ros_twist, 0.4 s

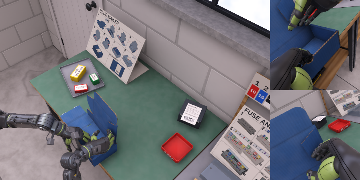R 530 4 972, 59 64 -49, 74 -67 1, 31, tips 15 23 125, 21 69 125, 4 70 126, -12 71 122, -28 73 110. L 421 68 868, -7 -24 -97, -87 48 -5, 75, tips 14 -2 124, 21 -92 126, 4 -92 125, -12 -93 121, -28 -94 108. Base. Camera 236 -542 2012, 43 47 -77, 74 -67 0

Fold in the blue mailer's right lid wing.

right_twist: {linear: {x: -0.084, y: -0.045, z: -0.002}, angular: {x: -0.01, y: 0.00, z: 0.54}}
right_gripper: {position: 0.032}
right_thumb: {thumb_x: 0.000, thumb_y: 0.000, thumb_z: 0.000}
right_index: {index_x: 0.000, index_y: 0.002, index_z: -0.001}
right_middle: {middle_x: 0.000, middle_y: 0.000, middle_z: 0.000}
right_ring: {ring_x: 0.000, ring_y: 0.000, ring_z: 0.000}
right_little: {little_x: 0.000, little_y: 0.000, little_z: 0.000}
left_twist: {linear: {x: -0.001, y: -0.001, z: 0.000}, angular: {x: 0.00, y: 0.00, z: 0.00}}
left_gripper: {position: 0.074}
left_thumb: {thumb_x: 0.000, thumb_y: 0.000, thumb_z: 0.000}
left_index: {index_x: 0.000, index_y: 0.000, index_z: 0.000}
left_middle: {middle_x: 0.000, middle_y: 0.000, middle_z: 0.000}
left_ring: {ring_x: -0.002, ring_y: 0.003, ring_z: 0.001}
left_little: {little_x: 0.000, little_y: 0.000, little_z: 0.000}
cmd_vel: {linear: {x: 0.000, y: 0.000}, angular: {z: 0.000}}
